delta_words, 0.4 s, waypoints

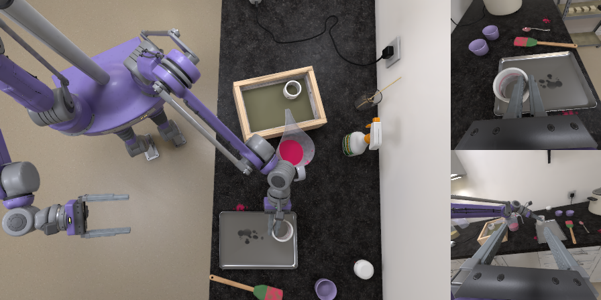R -257 814 -62, 98 19 5, -1 30 -95, 80. L 167 1052 -139, -1 64 -76, -100 0 1, 10. Camera 1147, 1 99 13, 100 -1 0

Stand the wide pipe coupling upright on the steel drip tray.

R away 1 tipaway 0 L right 3 down 37 near 8 tipaway 0 close 10
